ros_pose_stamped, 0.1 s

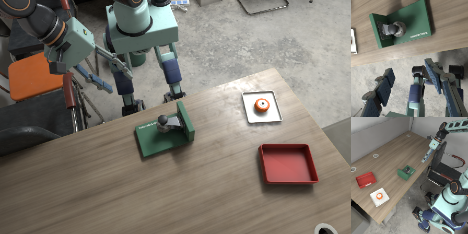R 382 -90 213, 8 43 -90, 10 -90 -42, 63. Base. Camera 798 1 693, -47 8 -88, 25 97 -5
pose: {position: {x: 0.3824, y: -0.0899, z: 0.2133}, orientation: {x: -0.974, y: -0.040, z: -0.051, w: 0.217}}
gripper: {position: 0.0627}
base: {forward: 0.0000, left: 0.0000, turn_left: 0.000}

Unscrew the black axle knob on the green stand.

pose: {position: {x: 0.4194, y: -0.0526, z: 0.1913}, orientation: {x: -0.992, y: -0.019, z: 0.010, w: 0.123}}
gripper: {position: 0.0463}
base: {forward: -0.0001, left: -0.0001, turn_left: 0.000}
